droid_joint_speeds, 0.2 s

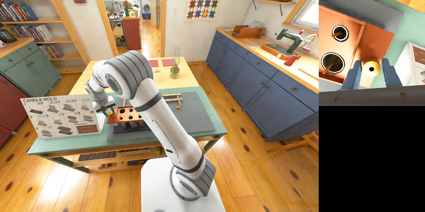R joints -45 35 92 0 53 -159, 467 412 168, 0 0 -100, -42 91 0, 36. Torso joints 511. Base. Head -7 49. Camera 1 140 739, 65 -8 -75, -12 -99 0

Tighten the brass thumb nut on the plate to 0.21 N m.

[0.00, -0.01, 0.02, 0.00, -0.01, 0.00, 0.68, 0.000, 0.000, 0.000, 0.00, 0.00, 0.00]
